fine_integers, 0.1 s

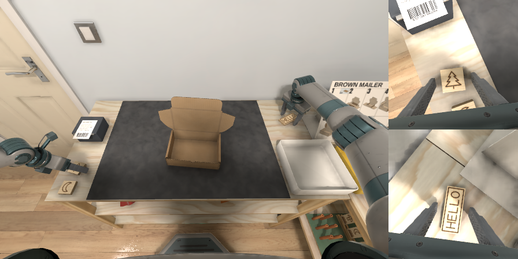R 754 -546 15, 12 -23 -97, -89 -46 0, 77. L 473 526 16, 25 -7 -97, -26 -96 0, 87. Base. Head -1 52. Camera 131 -1 718, 62 -1 -79, -2 -100 0
75351,-54646,1531,25501,-15506,3372,7732,47326,52616,1592,30505,-4098,4057,8730,0,0,0,-198,9016

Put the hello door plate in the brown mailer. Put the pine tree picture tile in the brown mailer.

75379,-54627,1546,25500,-15510,3376,3732,47310,52677,1590,30506,-4105,4054,4730,4,6,-1,-202,9014
